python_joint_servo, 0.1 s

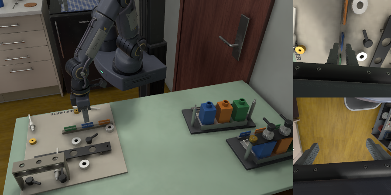R joints 20 -22 18 115 -13 86 -2, 251 -280 305, 0 0 -100, 0 100 0, 110. L joints 22 20 -8 112 -29 39 -20, 370 413 69, 2 7 -100, 20 98 8, 16. Torso joints 532. Base. Camera 510 1196 775, -37 -69 -62, -88 47 1
right.servo_j([0.354, -0.389, 0.317, 1.999, -0.231, 1.496, -0.042])
right.gripper.move(0.110)
left.servo_j([0.385, 0.341, -0.138, 1.950, -0.504, 0.684, -0.346])
left.gripper.move(0.016)
torso.move(0.532)
base.move(0.000, 0.000, 0.000)

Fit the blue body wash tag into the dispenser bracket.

left.servo_j([0.461, 0.398, -0.107, 1.914, -0.424, 0.675, -0.444])
